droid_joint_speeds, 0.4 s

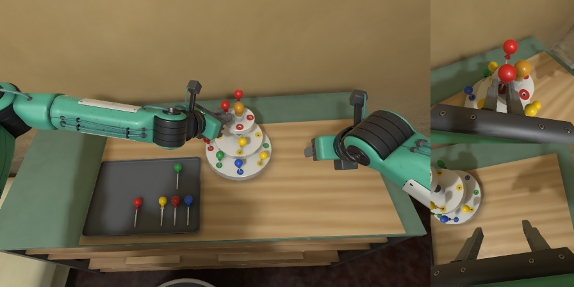R joints 121 57 -119 113 88 -60 36, 612 -277 243, 41 15 -90, 33 -94 0, 70. L joints 92 29 -98 109 34 -57 80, 675 -3 221, 76 -35 -54, -39 -92 6, 14. Torso joints 613. Base. Camera 246 -153 763, 51 22 -83, 31 -95 -7

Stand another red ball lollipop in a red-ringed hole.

[0.00, 0.00, 0.00, 0.00, 0.00, 0.00, 0.00, 0.36, 0.02, 0.05, 0.01, 0.11, 0.00, -0.05, 0.03, 0.87, 0.001, 0.000, 0.000, 0.000]
